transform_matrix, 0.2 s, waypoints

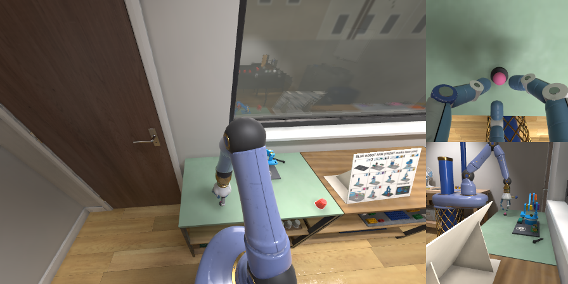R 405 66 861, -1 0 -100, -49 -87 0, 30, tips 0 -18 147, 22 13 146, -22 13 147. Base. Camera 23 144 1623, 75 -6 -66, -8 -100 0
matrix: 0.869 -0.494 -0.006 0.405 -0.494 -0.869 0.002 0.066 -0.006 0.001 -1.000 0.861; gripper: 0.030; thumb: 0.000 -0.018 0.147; index: 0.022 0.013 0.146; middle: -0.022 0.013 0.147
base: 0.000 0.000 0.000

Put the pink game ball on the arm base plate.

matrix: 0.869 -0.494 -0.004 0.406 -0.494 -0.869 0.002 0.069 -0.005 0.000 -1.000 0.839; gripper: 0.031
